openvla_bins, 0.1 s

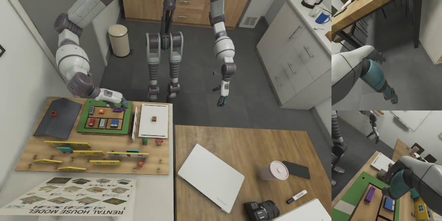R -273 -17 917, -1 53 85, 100 2 0, 18, tips 22 39 153, 34 76 155, 9 77 154. L 424 -109 1326, -20 40 90, -21 -91 36, 119, tips 22 14 152, 30 -130 154, 6 -130 154. Base. Camera 1661, 8 -51 -85

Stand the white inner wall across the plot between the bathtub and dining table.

136 129 128 130 127 129 37 128 128 128 128 128 128 128 128 128 128 128 128 128 128 128 255 128 128 128 128 128 128 128 128 128 128 128 128
